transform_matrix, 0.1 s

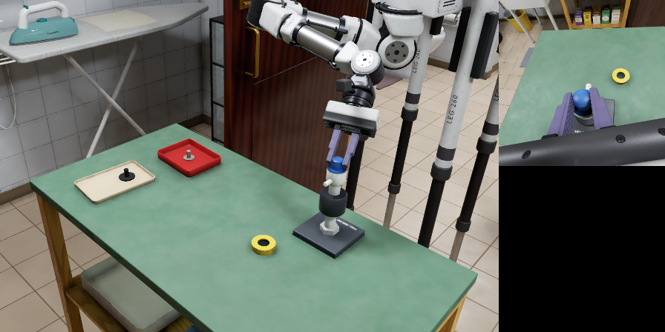R 667 205 200, 67 32 -67, 43 -90 0, 24. Base. Camera 1399 798 732, -55 -66 -51, -78 63 2
matrix: 0.604 0.434 0.668 0.667 0.291 -0.901 0.321 0.205 0.742 0.001 -0.671 0.200; gripper: 0.024
base: 0.000 0.000 0.000

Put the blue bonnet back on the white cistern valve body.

matrix: 0.605 0.434 0.668 0.667 0.291 -0.901 0.321 0.205 0.741 0.000 -0.671 0.200; gripper: 0.042
